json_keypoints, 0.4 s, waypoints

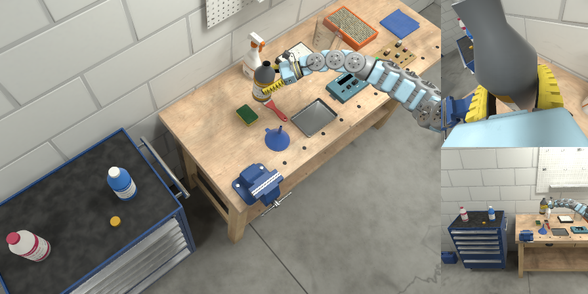R 702 -280 211, 89 19 -41, 21 -98 0, 73. Base. Camera 779 624 1396, 5 -45 -89, -100 -9 -1
{"arm": {"points": [595.0, -303.0, 259.8, 692.1, -234.3, 210.8, 711.9, -325.3, 210.8]}, "base": [0.0, 0.0, 0.000]}

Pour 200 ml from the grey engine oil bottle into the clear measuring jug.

{"arm": {"points": [595.7, -301.8, 261.1, 694.5, -238.6, 212.1, 711.6, -320.6, 212.2]}, "base": [-72.3, -66.9, -0.053]}
